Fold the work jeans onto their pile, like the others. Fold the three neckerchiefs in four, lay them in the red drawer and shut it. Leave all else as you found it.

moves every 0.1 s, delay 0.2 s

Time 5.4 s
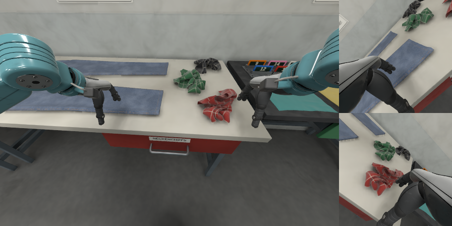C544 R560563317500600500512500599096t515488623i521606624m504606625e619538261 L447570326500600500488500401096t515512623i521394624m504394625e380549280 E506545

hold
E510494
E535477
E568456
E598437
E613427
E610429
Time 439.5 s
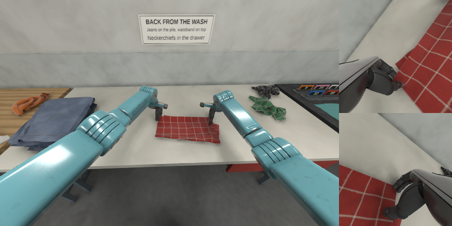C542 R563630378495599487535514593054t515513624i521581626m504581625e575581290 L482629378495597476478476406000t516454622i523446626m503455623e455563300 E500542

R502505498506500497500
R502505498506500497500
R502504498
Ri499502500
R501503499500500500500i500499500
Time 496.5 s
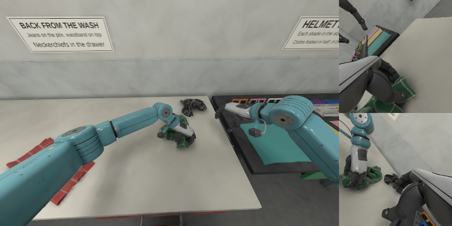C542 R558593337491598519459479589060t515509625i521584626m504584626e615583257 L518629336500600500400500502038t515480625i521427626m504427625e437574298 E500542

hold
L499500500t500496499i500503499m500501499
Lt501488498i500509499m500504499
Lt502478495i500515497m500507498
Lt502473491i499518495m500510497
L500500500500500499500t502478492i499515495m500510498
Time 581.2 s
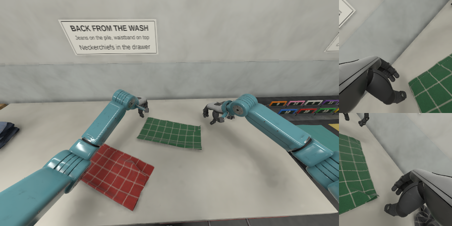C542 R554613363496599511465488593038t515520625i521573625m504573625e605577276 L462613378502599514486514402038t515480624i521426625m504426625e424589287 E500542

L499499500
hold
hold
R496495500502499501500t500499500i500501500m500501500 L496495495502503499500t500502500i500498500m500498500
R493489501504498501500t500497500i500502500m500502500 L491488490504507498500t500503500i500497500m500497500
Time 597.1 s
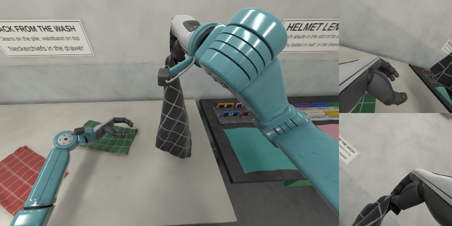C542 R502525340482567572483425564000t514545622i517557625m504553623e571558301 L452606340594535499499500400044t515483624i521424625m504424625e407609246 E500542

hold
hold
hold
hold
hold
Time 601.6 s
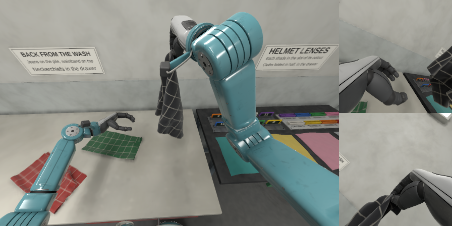C542 R503525350482566573483425564000t514545622i517557625m504553623e556572300 L452607349594535499499500400044t515483624i521424625m504424625e405605255 E500542

hold
hold
R499499498500496500500 L500501500500500498500
R499498497500492500500e512498501 L500503500500500497500
R499498496500489500500e521495502 L500505499500500496500
R499497495500486500500e526493502 L501506499500499496500
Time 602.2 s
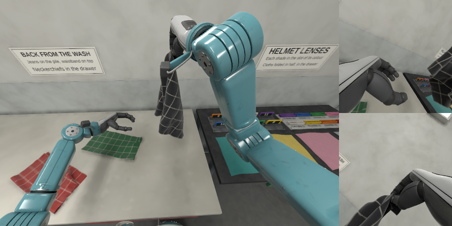C542 R502525349480566572482425564000t514545622i517557625m504553623e556573300 L452607349594534499499500400044t515483624i521424625m504424625e405606255 E500542

R499496494500484500500e528493501 L501506498500499495500
R499496494500484500500e529492500 L501506498500500495500
R498497494500485500500e527492499 L502506499500500495500
R498497495499485500500e521494499 L503505499500500495500
R498497495499484501500 L503505499500500495500
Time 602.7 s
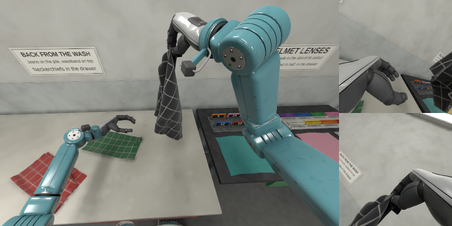C542 R501524346464567565467425558000t514545622i517557625m504553624e569569300 L452610349597526500500500400044t515483624i521424625m504424625e408607253 E500542

R499497495500484501500 L502505499500500495500
R498497495500485500500 L503505499500500495500
R498497495500485500500 L504505499500500495500
R498497495500485500500 L505505499500500495500
R498497495500485500500 L505505499500499495500
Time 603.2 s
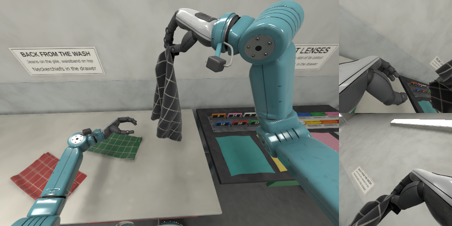C542 R499522343447567553452426547000t514545622i517557625m504553624e577568299 L454612348599517500500500400044t515483624i521424625m504424625e411609252 E500542

R498497495500484500500 L505504499500499495500
R498497495500484500500 L505504499500500495500
R497497496500485500500 L506504499500500495500
R497496496500485500500 L506504499500500495500
R497496495500485500500 L507504499500500495500
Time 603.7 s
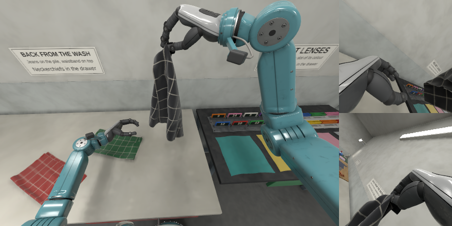C542 R497521339434567534440426530000t514545622i517557625m504553624e579566299 L457614348600507500500500400044t515483624i521424625m504424625e417611252 E500542

R497497495500485500500 L507504499500500495500
R497497495500485501500 L508504499500500495500
R497497495500485501500 L508504499500500495500
R497497495500484500500 L509504499500500494500
R497497495500484499500e492488505 L511504499500499494500e506501499
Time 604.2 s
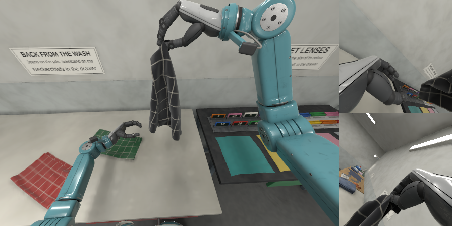C542 R496519336427566515435425513000t514545622i517557625m504553624e575564301 L461616347600498500500500400044t515483624i521424625m504424625e422613252 E500542

R497497496500485500500e496485505 L514504499500499493500e505501499
R496497496500485500500e498484504 L518503498500500492500e506502499
R497497496499486500500e498484504 L521503499500500492500e508502500
R497497496499488500500e498485504 L521503499500500493500e507501500
R497498497500490500500e497487503 L517502499500500494500e506501500
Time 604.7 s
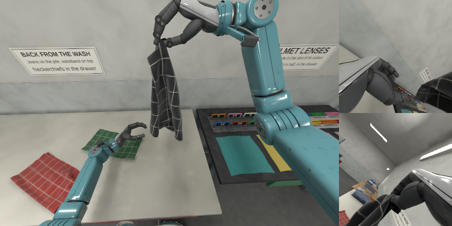C542 R494517333425566497434425496000t514545622i517557625m503553624e572558303 L467617346599486501501500400044t515483624i521424625m504424625e424613251 E500542

R498499498500493500500 L513501498500500496500e505501500
R499499499500496500500 L507501499500499498500e503500499
R500499499
L500500500500500500500
hold
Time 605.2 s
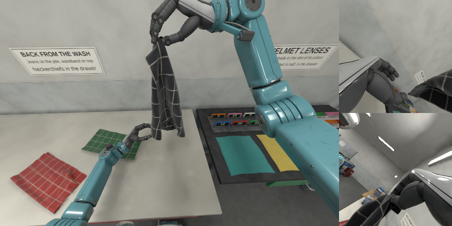C542 R493516332427566484435425486000t514545622i517557625m503553624e571553304 L475618346597477502502500400044t515483624i521424625m504424625e427614251 E500542

hold
hold
hold
L499500500
hold
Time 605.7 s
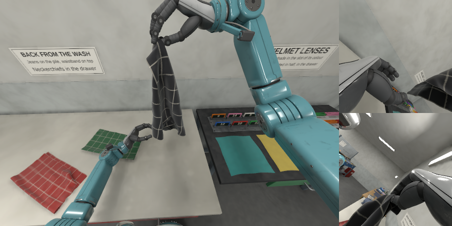C542 R493516331427566484435425486000t514545622i517557625m503553624e570553304 L475618346597477502502500400044t515483624i521424625m504424625e427614251 E500542

hold
hold
hold
hold
hold
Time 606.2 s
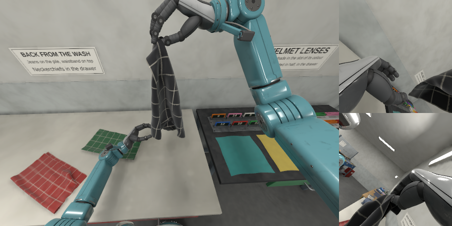C542 R493516331427566484435425486000t514545622i517557625m503553624e570553304 L474618346597477502502500400044t515483624i521424625m504424625e427614251 E500542

hold
hold
hold
hold
hold
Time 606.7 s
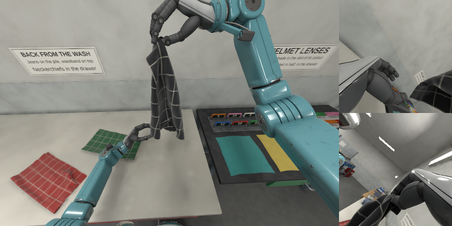C542 R493516331427566484435425486000t514545622i517557625m503553624e570553304 L474618346597477502502500400044t515483624i521424625m504424625e427614251 E500542

hold
hold
hold
hold
hold
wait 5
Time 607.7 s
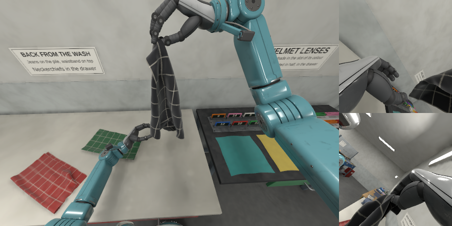C542 R493516331427566484435425486000t514545622i517557625m503553624e570553304 L474618346597477502502500400044t515483624i521424625m504424625e427614251 E500542

hold
hold
hold
hold
hold
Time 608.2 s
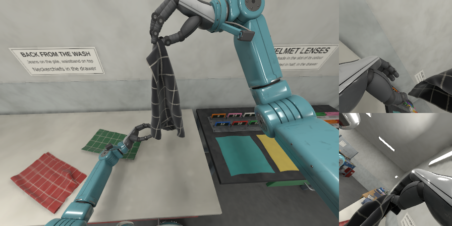C542 R493516331427566484435425486000t514545622i517557625m503553624e570553304 L474618346597477502502500400044t515483624i521424625m504424625e427614251 E500542

hold
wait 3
L505499500
L510497500
L515496500t500495500i500502500m500501500
L517496501t500498500i500501500
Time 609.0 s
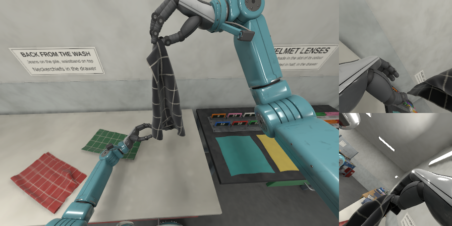C542 R493516331427566484435425486000t514545622i517557625m503553624e571553304 L476617346597477502502500400044t515483624i521424625m504424625e428614251 E500542

L519495501t500495500i500503500m500502500
L519494501t500500501i500501500
L519495500t500497500i500501500
L519495500t500501500i500499500
L518495501i500500501
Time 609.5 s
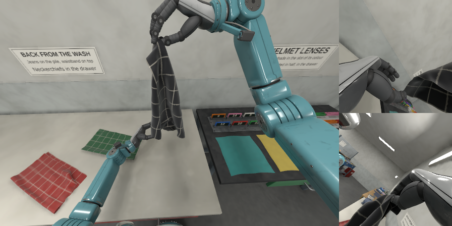C542 R493516331427566484435425486000t514545622i517557625m503553624e570553304 L485615346597477502502500400038t515480625i521426625m504426625e432614251 E500542

L515496501t500501500m500501500
L512497500i500501500
L509498500
L505498500
L502499500
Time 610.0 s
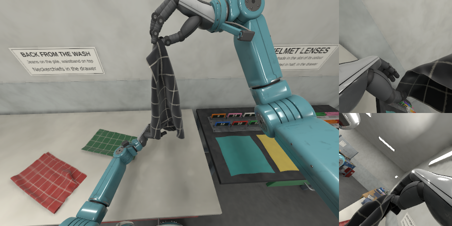C542 R493516331427566484435425486000t514545622i517557625m503553624e570553304 L493613346597477502502500400038t515480624i521427625m504427625e436615251 E500542

hold
hold
hold
hold
hold
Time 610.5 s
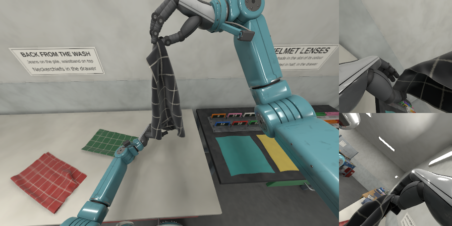C542 R493516331427566484435425486000t514545622i517557625m503553624e571553304 L494613346597477502502500400038t515480624i521427625m504427625e436615251 E500542

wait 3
Lt500499500i500501500
Lt500498500
Lt501490498i500506499m500503499
Lt500498500i500502500m500503500
Lt500494499i500504500m500502500
Lt499503501i500498501m500499501
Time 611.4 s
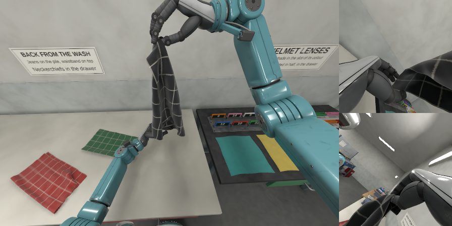C542 R493516331427566484435425486000t514545622i517557625m503553624e570553304 L494613346597477502502500400033t515477624i521429625m504427625e436615251 E500542

Lt499500500i500500501m500500501
L500500501t501490498i500507498m500504499
Lt500498500i500503500m500503500
Lt500501500i500501500m500501500
Lt500496499i500504499m500502499
